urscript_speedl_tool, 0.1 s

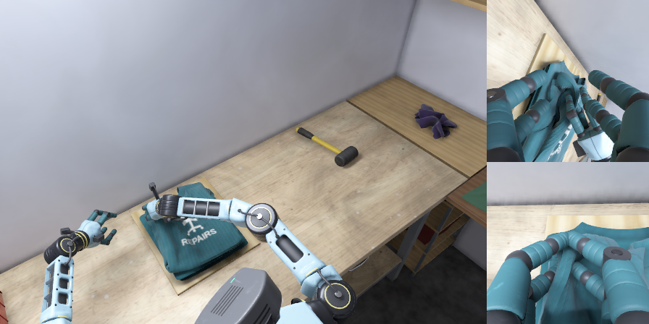R -379 1052 832, -51 69 51, 78 11 62, 0, tips 19 -4 131, 19 5 132, -19 9 130, -19 -8 130. L -503 1003 737, 24 53 81, 14 -85 51, 41, tips 18 28 131, 19 -29 131, -19 -29 131, -19 29 131. Base. Camera 2049, -3 71 71, 100 5 0

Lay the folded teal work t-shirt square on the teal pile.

speedl(in_tool([0.000, 0.000, 0.000, 0.00, 0.00, 0.00]), a=5) # right
rq_move(255) # right
set_thumb([0.000, 0.000, 0.000]) # right
set_index([0.000, 0.000, 0.000]) # right
set_middle([0.000, 0.000, 0.000]) # right
set_ring([0.000, 0.000, 0.000]) # right
speedl(in_tool([0.000, 0.000, 0.000, 0.00, 0.00, 0.00]), a=5) # left
rq_move(162) # left
set_thumb([0.000, 0.000, 0.000]) # left
set_index([0.000, 0.000, 0.000]) # left
set_middle([0.000, 0.000, 0.000]) # left
set_ring([0.000, 0.000, 0.000]) # left
set_base([0.000, 0.000, 0.00])
